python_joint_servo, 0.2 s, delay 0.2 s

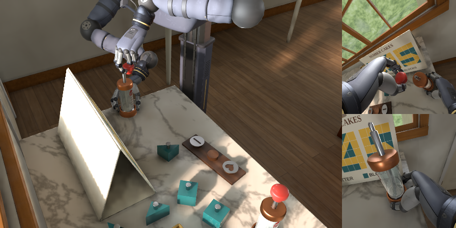R joints 55 9 -103 103 -7 -93 160, 478 94 18, 51 55 -67, 76 -64 5, 59, tips 15 9 124, 24 83 125, 7 83 125, -10 43 56, -22 42 51. L joints 107 46 -100 127 64 -80 84, 487 134 229, 0 0 -100, -100 0 0, 33, tips 15 -22 125, 24 -70 125, 7 -69 125, -10 -42 57, -22 -41 52. Torso joints 739. Base. Camera 1091 816 787, -59 -48 -65, -63 77 0
right.servo_j([0.958, 0.152, -1.801, 1.797, -0.130, -1.619, 2.793])
right.gripper.move(0.059)
right.move_thumb(0.015, 0.009, 0.124)
right.move_index(0.024, 0.083, 0.125)
right.move_middle(0.007, 0.083, 0.125)
right.move_ring(-0.010, 0.043, 0.056)
right.move_little(-0.022, 0.042, 0.051)
left.servo_j([1.864, 0.801, -1.742, 2.209, 1.111, -1.393, 1.473])
left.gripper.move(0.033)
left.move_thumb(0.015, -0.022, 0.125)
left.move_index(0.024, -0.070, 0.125)
left.move_middle(0.007, -0.069, 0.125)
left.move_ring(-0.010, -0.042, 0.057)
left.move_little(-0.022, -0.041, 0.052)
torso.move(0.739)
base.move(0.000, 0.000, 0.000)

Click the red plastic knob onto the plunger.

right.servo_j([0.958, 0.151, -1.802, 1.796, -0.132, -1.620, 2.793])
right.gripper.move(0.044)
right.move_thumb(0.016, 0.040, 0.119)
right.move_index(0.022, 0.067, 0.123)
right.move_middle(0.006, 0.070, 0.123)
right.move_ring(-0.011, 0.042, 0.056)
left.servo_j([1.895, 0.677, -1.699, 2.185, 1.173, -1.456, 1.549])
left.gripper.move(0.018)
left.move_thumb(0.015, -0.030, 0.123)
left.move_index(0.024, -0.067, 0.124)
left.move_middle(0.006, -0.066, 0.124)
left.move_little(-0.021, -0.041, 0.052)
